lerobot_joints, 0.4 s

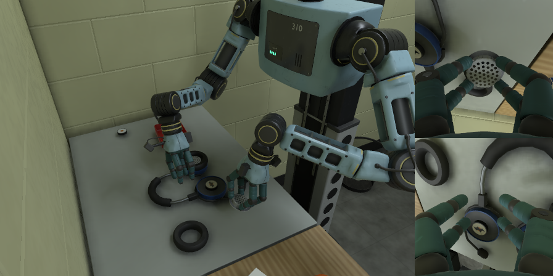R joints 25 11 -33 92 40 -92 132, 468 -26 82, 4 39 -92, -7 -92 -39, 40, tips 19 -28 131, 19 28 131, -19 28 131, -19 -28 131. L joints 10 43 -41 130 -152 89 147, 379 154 86, 29 -8 -95, -4 99 -10, 28, tips 19 22 130, 19 -22 131, -19 -22 130, -19 23 131. Torso joints 749. Base. Camera 760 641 705, -41 -72 -56, -86 52 -3
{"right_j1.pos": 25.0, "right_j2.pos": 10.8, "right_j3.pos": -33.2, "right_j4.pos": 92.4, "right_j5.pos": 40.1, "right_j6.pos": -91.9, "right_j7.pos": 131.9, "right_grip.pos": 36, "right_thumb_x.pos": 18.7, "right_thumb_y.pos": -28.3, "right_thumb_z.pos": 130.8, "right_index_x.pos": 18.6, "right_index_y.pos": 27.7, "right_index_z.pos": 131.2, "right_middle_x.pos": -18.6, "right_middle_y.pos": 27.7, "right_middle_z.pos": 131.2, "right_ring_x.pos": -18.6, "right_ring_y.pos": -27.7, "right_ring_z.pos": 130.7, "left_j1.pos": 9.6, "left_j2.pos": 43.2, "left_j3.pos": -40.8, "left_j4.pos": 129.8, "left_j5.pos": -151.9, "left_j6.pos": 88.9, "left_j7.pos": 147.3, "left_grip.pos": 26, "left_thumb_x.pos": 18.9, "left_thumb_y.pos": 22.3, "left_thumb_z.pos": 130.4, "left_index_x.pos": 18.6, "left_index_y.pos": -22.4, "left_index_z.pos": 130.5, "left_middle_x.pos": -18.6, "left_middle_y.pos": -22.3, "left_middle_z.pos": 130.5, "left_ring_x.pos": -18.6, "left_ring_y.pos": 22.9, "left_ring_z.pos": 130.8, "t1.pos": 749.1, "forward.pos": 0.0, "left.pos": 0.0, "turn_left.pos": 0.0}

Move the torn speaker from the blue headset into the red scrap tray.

{"right_j1.pos": 27.0, "right_j2.pos": 7.9, "right_j3.pos": -45.9, "right_j4.pos": 96.2, "right_j5.pos": 31.2, "right_j6.pos": -101.3, "right_j7.pos": 134.5, "right_grip.pos": 37, "right_thumb_x.pos": 18.7, "right_thumb_y.pos": -28.1, "right_thumb_z.pos": 130.8, "right_index_x.pos": 18.6, "right_index_y.pos": 28.8, "right_index_z.pos": 131.1, "right_middle_x.pos": -18.6, "right_middle_y.pos": 28.8, "right_middle_z.pos": 131.1, "right_ring_x.pos": -18.6, "right_ring_y.pos": -28.2, "right_ring_z.pos": 130.6, "left_j1.pos": 9.6, "left_j2.pos": 43.2, "left_j3.pos": -40.8, "left_j4.pos": 129.8, "left_j5.pos": -151.9, "left_j6.pos": 88.9, "left_j7.pos": 147.3, "left_grip.pos": 12, "left_thumb_x.pos": 18.0, "left_thumb_y.pos": 8.0, "left_thumb_z.pos": 126.1, "left_index_x.pos": 20.6, "left_index_y.pos": 2.6, "left_index_z.pos": 120.6, "left_middle_x.pos": -16.6, "left_middle_y.pos": 2.6, "left_middle_z.pos": 120.5, "left_ring_x.pos": -16.6, "left_ring_y.pos": -3.2, "left_ring_z.pos": 119.8, "t1.pos": 749.1, "forward.pos": -0.2, "left.pos": 0.0, "turn_left.pos": 0.0}
